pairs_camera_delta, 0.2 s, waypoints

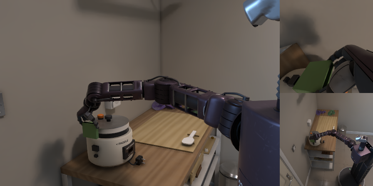R -217 138 1032, 22 80 56, -89 -8 45, 46, tips 12 -1 105, 12 78 105, 5 37 53, -9 35 47, -18 35 43. Base. Camera 588, -3 -97 -22

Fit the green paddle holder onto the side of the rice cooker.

position x=+0 y=+5 z=+2 grip=-16 thumb thumb_x=+1 thumb_y=+21 thumb_z=+0 index index_x=+1 index_y=-19 index_z=+1 middle middle_x=+0 middle_y=+0 middle_z=+0 ring ring_x=+0 ring_y=+0 ring_z=+0 little little_x=+1 little_y=-1 little_z=+1 | base forward=+0 left=+0 turn_left=+0.0
